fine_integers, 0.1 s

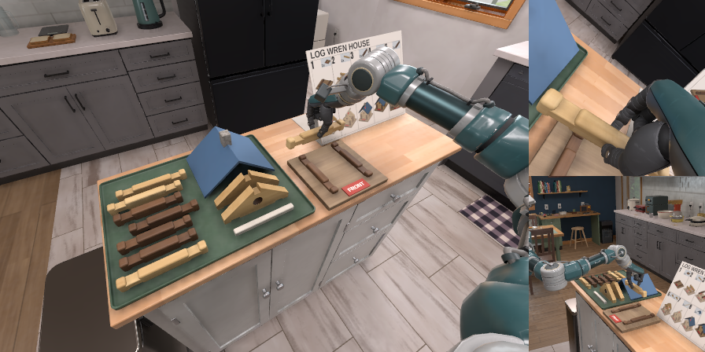R 601 -333 1058, 0 0 -100, 98 19 0, 8, tips 15 32 124, 15 63 125, 7 45 63, -10 43 56, -22 42 51. Base. Head -18 46. Camera 130 -30 1448, 65 -21 -73, -31 -95 0
60111,-33265,105795,-19950,-24252,-45,761,1515,3159,12386,1541,6336,12513,651,4504,6302,-998,4309,5581,-2180,4156,5055,0,0,0,-3141,8092

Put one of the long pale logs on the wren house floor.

61372,-37034,103004,-20096,-24219,-84,0,1621,4502,12039,1734,5032,12126,650,4507,6295,-1009,4333,5562,-2143,4158,5053,-2,8,-1,-3152,8090
